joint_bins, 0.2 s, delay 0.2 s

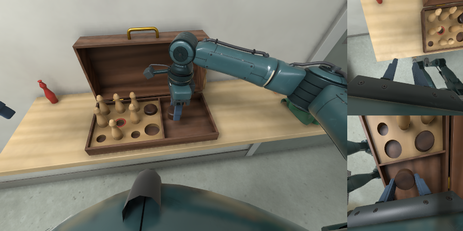R joints 76 26 -76 94 81 -94 -26, 471 -67 932, -1 10 -100, 100 2 -1, 49. L joints 68 72 -44 116 92 -106 21, 402 339 1061, 16 -7 -98, -35 -94 1, 40. Torso joints 388. Base. Head -8 48. Camera 108 -11 1314, 66 -9 -74, -14 -99 0

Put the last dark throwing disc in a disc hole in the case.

130 113 123 123 127 130 139 103 128 128 128 128 128 128 128 92 128 128 128 128 128 128
